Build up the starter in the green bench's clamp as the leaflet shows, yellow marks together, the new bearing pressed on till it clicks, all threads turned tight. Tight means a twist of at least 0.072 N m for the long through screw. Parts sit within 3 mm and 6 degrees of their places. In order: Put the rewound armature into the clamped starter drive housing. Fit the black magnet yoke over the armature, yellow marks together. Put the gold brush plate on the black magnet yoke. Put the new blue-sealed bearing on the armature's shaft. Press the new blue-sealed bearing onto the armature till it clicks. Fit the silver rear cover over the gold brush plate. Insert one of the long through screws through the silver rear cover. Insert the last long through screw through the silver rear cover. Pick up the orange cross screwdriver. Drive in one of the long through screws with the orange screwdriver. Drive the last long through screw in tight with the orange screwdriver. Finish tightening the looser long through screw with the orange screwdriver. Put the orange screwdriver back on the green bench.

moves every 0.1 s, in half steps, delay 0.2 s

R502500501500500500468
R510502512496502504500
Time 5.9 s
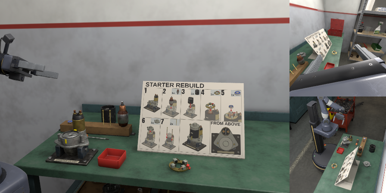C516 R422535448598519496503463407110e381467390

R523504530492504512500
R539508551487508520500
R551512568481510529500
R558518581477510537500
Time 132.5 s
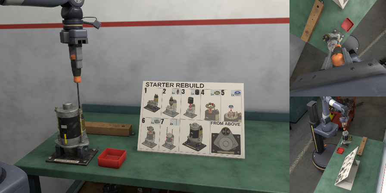C516 R437535471499600500566500425031e386467405

R502506496498618499500
R502506496498618499500
R500506496499618497500
R500506496499620497500
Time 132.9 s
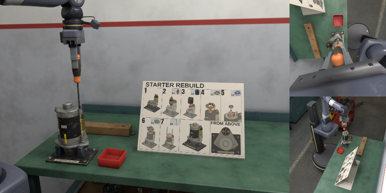C516 R437535471499600500480499402031e386467405

R500506496499620497500
R500506496498618499500
R499506497499620497500
R497506496499622497500
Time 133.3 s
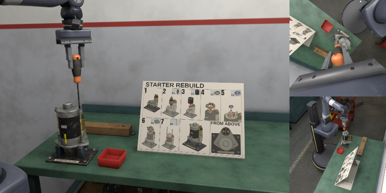C516 R437535470499600500412499453031e385467404

R498506499499622497500
R498506499498622499500
R498506499498620499500
R498506499498620499500
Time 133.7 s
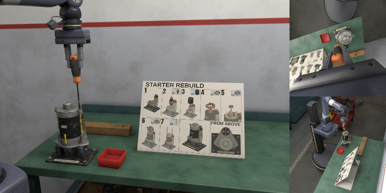C516 R436535470500600500408500540031e385467404

R500506500498620499500
R499506502498618499500
R499506502498622499500
R499506502498622499500
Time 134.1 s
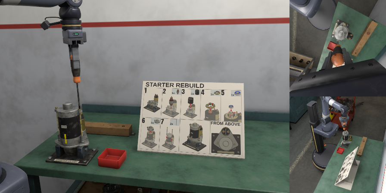C516 R435535470499600500462500593031e384467404

R502506501498622499500
R502506501498622499500
R502506501498612499500
R502500501498570499500
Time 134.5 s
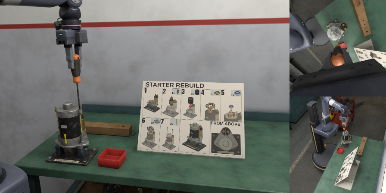C516 R435535471500600500549500587031e385467404

R501492498500518500500
R499490497500456500500
R497492496500408500500
R499496497499386502500
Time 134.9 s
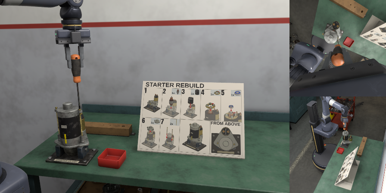C516 R436534471499600500583501556031e385467404

R500498496499384502500
R501500494502382501500
R501500494502384501500
R502498496499382502500
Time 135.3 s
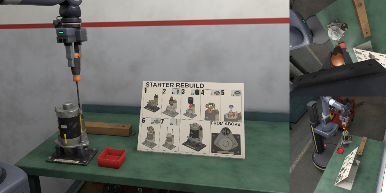C516 R435533471500600499513501599031e384467404

R504498497499382502500
R504500497500380500500
R504500497500382500500
R503500499500382500500
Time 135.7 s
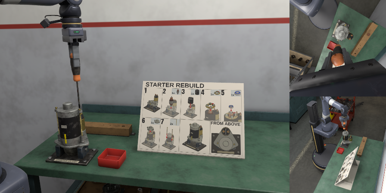C516 R436533470499600499432500573031e384467404

R504500500501384503500
R503500499501382503500
R503498499500384500500
R502498501500382500500
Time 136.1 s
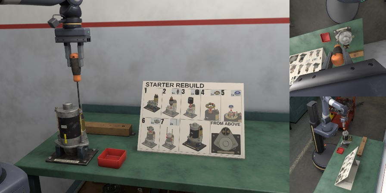C516 R436533470499600499400500503031e385467404

R503498504502382501500
R503500504502382501500
R502500501500382500500
R499498502500382500500
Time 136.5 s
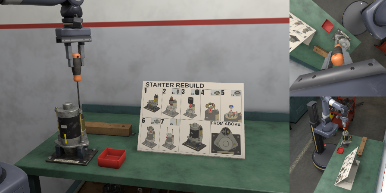C516 R437533471499600500443499418031e385467404

R499498502502382501500
R499500502501380503500
R499504502499392502500
R499508502500430500500
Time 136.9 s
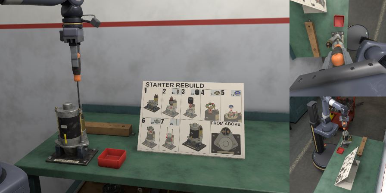C516 R437533471499600500529500404031e385467405

R500512500
R501508498
R501508498500500500500
hold
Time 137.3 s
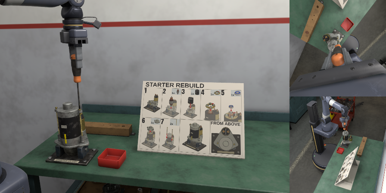C516 R437534471499600500565500424031e386467405

hold
R500508500500510500500
R501508498500550500500
R502506496500594500500
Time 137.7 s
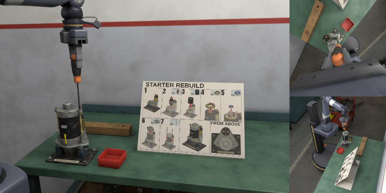C516 R437534471499600500566500424031e386467405

R502504496500616500500
R502504496498620499500
R502504496498620499500
R500504496499620497500
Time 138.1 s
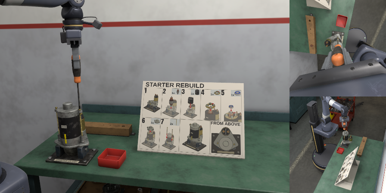C516 R437535471499600500513500401031e385467405

R500504496499620497500
R500504496499620497500
R500504496499620497500
R499504497499620497500
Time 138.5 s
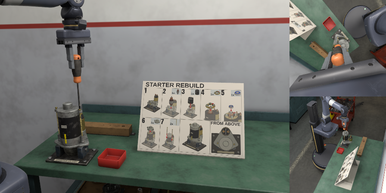C516 R437535470499600500431499427031e385467404

R499504497499620497500
R498504499499618497500
R498504499499622497500
R498504499499622497500
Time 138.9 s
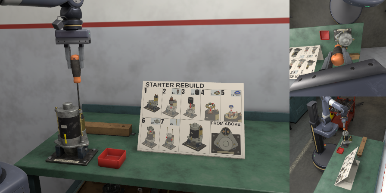C516 R436535470499600500400499507031e385467404

R498504499499618497500
R500504500498620499500
R500504500498618499500
R499504502498620499500
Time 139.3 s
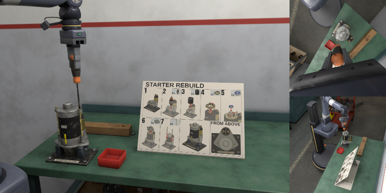C516 R435535470500600500453500588031e384467404

R499504502498620499500
R502504501498622499500
R502504501498618499500
R502504501498610499500
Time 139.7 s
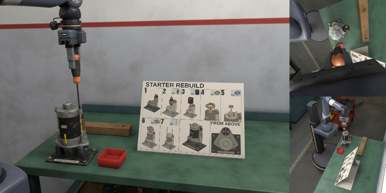C516 R435535471499600500529500596031e385467404

R502498501498572499500
R501492498498520499500
R499488497500456500500
R497492496500406500500
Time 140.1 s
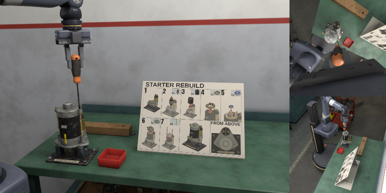C516 R436535472499600499586501551031e385467405

R498496495502386501500
R500498496501382503500
R502498496499382502500
R502500496500382500500
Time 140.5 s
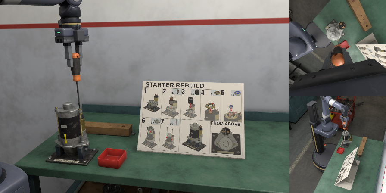C516 R435533471500600500535500594031e385467404

R502500496500382500500
R503500495499382502500
R504500497499382502500
R504498497502382501500
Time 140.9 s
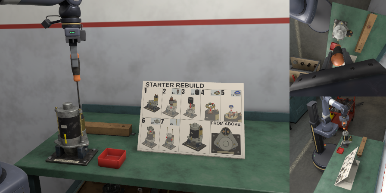C516 R436533470500600499459501591031e384467404

R504498497502380501500
R504500497500380500500
R504500502499382502500
R504500502499384502500
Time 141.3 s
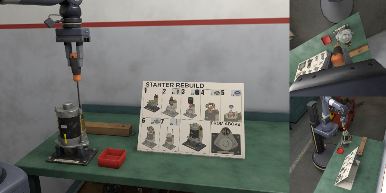C516 R436533470500600500401500514031e384467404

R504498502500382500500
R502498501502384501500
R501498503502382501500
R501500503502380501500
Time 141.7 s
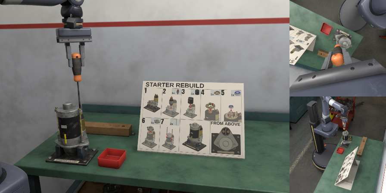C516 R437533470500600499426499432031e385467404

R499500502500382500500
R499500502500380500500
R499500502499380502500
R499502502501390503500
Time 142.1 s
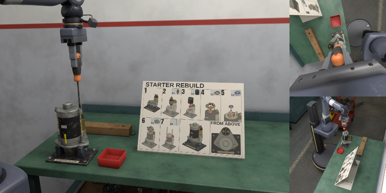C516 R437533471500600500506500400031e385467405

R499508502502432501500
R500512500500474500500
R499508497500496500500
hold
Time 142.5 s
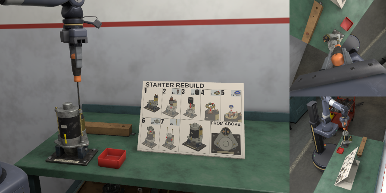C516 R437534472499600500564500423031e386467405

hold
hold
R503506499500550500500
R504506497498600499500
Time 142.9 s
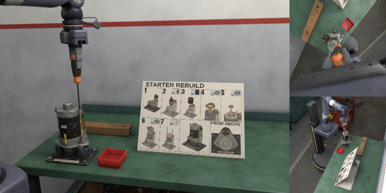C516 R437535471499600500565500424031e386467405

R502506496498618499500
R502506496499618497500
R502506496501618498500
R502506496501620498500
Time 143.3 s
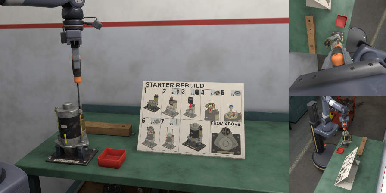C516 R437535471499600499502500400031e386467405

R500506496499620497500
R499506497499620497500
R499506497499618497500
R499506497499620497500
